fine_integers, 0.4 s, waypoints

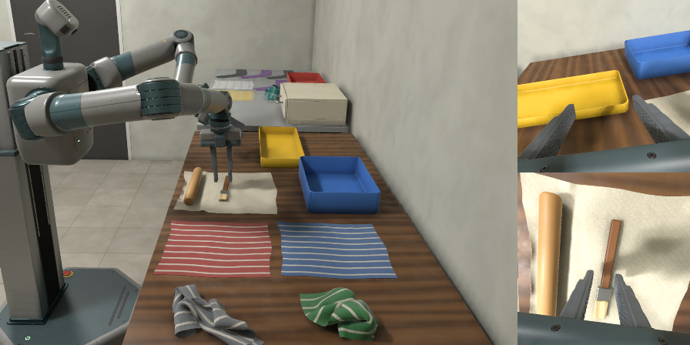R 606 -84 44, 5 -1 -100, 100 -3 5, 36. L 658 183 130, 88 -1 -47, -1 -100 0, 100. Base. Camera 689 -1604 676, 2 93 -37, 100 -1 2
60590,-8420,4382,22228,21631,510,3617,65821,18339,13039,26825,-84,16190,9952,0,0,0

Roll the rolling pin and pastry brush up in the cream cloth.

61349,-8325,1628,22458,21857,3,3317,65804,18353,13052,26822,-90,16194,9952,-14,3,1
